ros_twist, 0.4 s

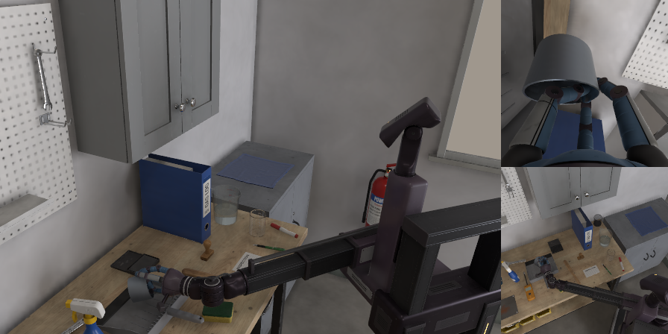R 131 986 117, 66 75 -9, 26 -11 96, 5, tips 0 1 142, 12 11 150, -11 10 150. Camera -1042 1122 1063, 83 -35 -43, -37 -93 5

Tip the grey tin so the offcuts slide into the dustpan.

twist: {linear: {x: -0.001, y: -0.005, z: 0.002}, angular: {x: 0.06, y: 0.09, z: -0.02}}
gripper: {position: 0.000}
thumb: {thumb_x: 0.000, thumb_y: 0.000, thumb_z: 0.000}
index: {index_x: 0.000, index_y: 0.000, index_z: 0.000}
middle: {middle_x: 0.000, middle_y: 0.000, middle_z: 0.000}
